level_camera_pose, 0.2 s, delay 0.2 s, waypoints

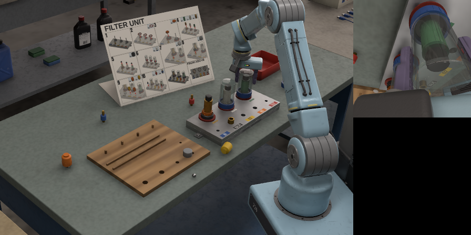R 262 966 1754, 0 100 -1, 99 0 -15, 52. Base. Camera 1918, 2 55 84, 100 -4 0
R566742688500600499599500485052 B500500500

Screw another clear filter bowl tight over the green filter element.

R567741692500600501581500441043
